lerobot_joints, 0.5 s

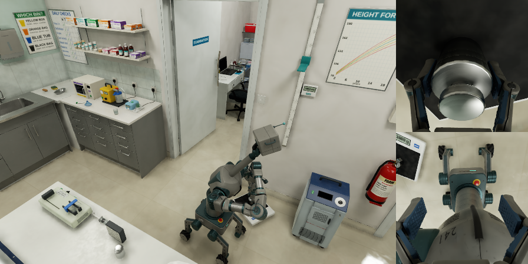R joints 135 1 -54 115 -58 115 -55, 311 31 885, -1 0 -100, 0 -100 0, 96. L joints 14 44 -28 42 85 -28 -3, 168 579 96, 0 0 -100, 60 -80 0, 67. Torso joints 35. Base. Camera 668 -1205 2186, -49 69 -54, 82 58 0
{"right_j1.pos": 134.6, "right_j2.pos": 1.4, "right_j3.pos": -53.6, "right_j4.pos": 114.9, "right_j5.pos": -58.4, "right_j6.pos": 114.5, "right_j7.pos": -54.5, "right_grip.pos": 100, "left_j1.pos": 13.5, "left_j2.pos": 44.2, "left_j3.pos": -27.7, "left_j4.pos": 41.6, "left_j5.pos": 84.5, "left_j6.pos": -27.5, "left_j7.pos": -3.0, "left_grip.pos": 70, "t1.pos": 34.8, "forward.pos": 0.0, "left.pos": 0.0, "turn_left.pos": 0.0}

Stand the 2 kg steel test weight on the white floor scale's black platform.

{"right_j1.pos": 134.5, "right_j2.pos": 1.6, "right_j3.pos": -53.5, "right_j4.pos": 115.1, "right_j5.pos": -58.3, "right_j6.pos": 114.5, "right_j7.pos": -54.5, "right_grip.pos": 100, "left_j1.pos": 11.1, "left_j2.pos": 46.3, "left_j3.pos": -28.2, "left_j4.pos": 46.2, "left_j5.pos": 82.8, "left_j6.pos": -26.8, "left_j7.pos": 1.5, "left_grip.pos": 59, "t1.pos": 34.9, "forward.pos": 0.0, "left.pos": 0.5, "turn_left.pos": 0.0}
